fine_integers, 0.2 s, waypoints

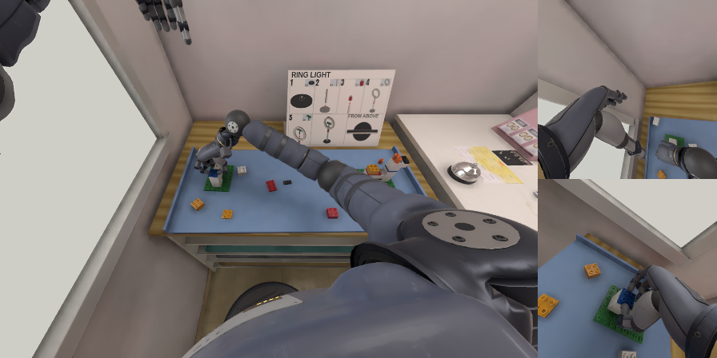R 561 -8 927, -9 7 -99, 43 90 2, 16, tips 17 25 107, 17 66 108, 6 45 63, -10 43 56, -22 42 51. L 649 -45 1311, 0 0 -100, -98 -18 0, 96, tips 15 12 123, 21 -106 124, 4 -106 125, -13 -107 122, -28 -104 102. Head -24 53. Camera 118 -30 1429, 55 -24 -80, -40 -92 0
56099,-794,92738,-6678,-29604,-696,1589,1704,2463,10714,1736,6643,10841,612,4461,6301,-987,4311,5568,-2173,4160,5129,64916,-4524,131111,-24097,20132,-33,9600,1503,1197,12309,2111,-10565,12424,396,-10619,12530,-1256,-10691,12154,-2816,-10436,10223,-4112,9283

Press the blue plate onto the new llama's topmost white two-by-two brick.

56026,-761,92621,-6675,-29608,-687,85,1704,4013,9964,2086,4893,9941,611,4412,6365,-1003,4295,5562,-2121,4117,5170,64943,-4517,131098,-24102,20130,-31,9600,1502,1197,12309,2111,-10565,12424,396,-10618,12530,-1256,-10691,12154,-2816,-10436,10223,-4109,9283
